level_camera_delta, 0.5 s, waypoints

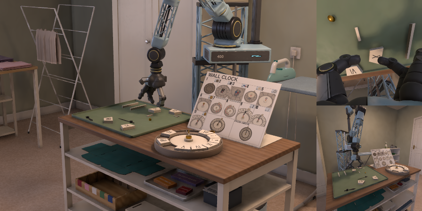R -16 652 2435, -2 100 3, -51 -4 86, 44, tips 0 -35 158, 30 124 157, 0 32 160, -30 124 157. Base. Camera 708, 0 26 97, 100 0 0

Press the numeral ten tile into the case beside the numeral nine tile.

R498511529501501500499t500500499i500500500m500500500r500499501 B500500500
